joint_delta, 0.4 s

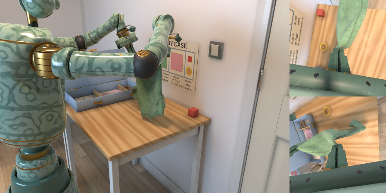R joints 96 49 -66 93 -112 103 16, 554 -203 340, 19 44 -88, 0 -89 -45, 3. L joints 91 15 -59 87 111 -114 9, 564 4 336, 27 -35 -90, -96 2 -29, 3. Torso joints 299. Base. Camera -121 -1056 592, 54 76 -36, 81 -58 0

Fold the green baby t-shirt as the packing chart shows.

R527427476374487500435498 L505480526403466499425497 B500500500
